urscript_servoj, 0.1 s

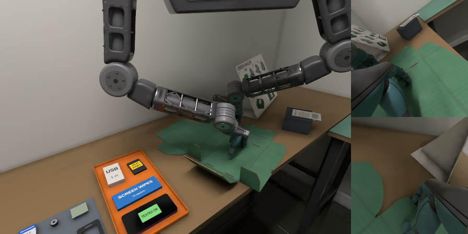R joints -12 32 -60 102 -20 -74 106, 196 -138 10, -18 12 -98, 80 -56 -22, 31, tips 16 17 107, 16 83 110, 6 44 74, -10 40 66. L joints -4 17 -97 88 -43 -51 68, 22 -96 16, 1 -1 -100, -66 75 -1, 85, tips 15 4 124, 24 -97 125, 7 -96 125, -10 -40 66. Torso joints 595. Base. Camera -587 214 513, 88 -10 -46, -13 -99 -4
servoj([-0.2168, 0.5533, -1.0418, 1.7760, -0.3562, -1.2867, 1.8529]) # right
rq_move(172) # right
set_thumb([0.016, 0.017, 0.107]) # right
set_index([0.016, 0.083, 0.110]) # right
set_middle([0.006, 0.044, 0.074]) # right
set_ring([-0.010, 0.040, 0.066]) # right
servoj([-0.0696, 0.2921, -1.6915, 1.5294, -0.7496, -0.8945, 1.1863]) # left
rq_move(29) # left
set_thumb([0.015, 0.004, 0.124]) # left
set_index([0.024, -0.097, 0.125]) # left
set_middle([0.007, -0.096, 0.125]) # left
set_ring([-0.010, -0.040, 0.066]) # left
set_torso([0.595])
set_base([0.000, 0.000, 0.0000])

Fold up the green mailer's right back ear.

servoj([-0.2385, 0.5685, -1.0420, 1.8472, -0.3550, -1.3336, 1.8384]) # right
rq_move(212) # right
set_thumb([0.017, 0.017, 0.107]) # right
set_index([0.017, 0.073, 0.108]) # right
set_middle([0.006, 0.043, 0.075]) # right
servoj([-0.0599, 0.2753, -1.6870, 1.4983, -0.6774, -0.8846, 1.1463]) # left
rq_move(6) # left
set_thumb([0.015, 0.004, 0.125]) # left
set_index([0.023, -0.098, 0.126]) # left
set_middle([0.012, -0.113, 0.125]) # left
set_ring([-0.010, -0.041, 0.066]) # left
set_base([0.000, 0.000, -0.0001])
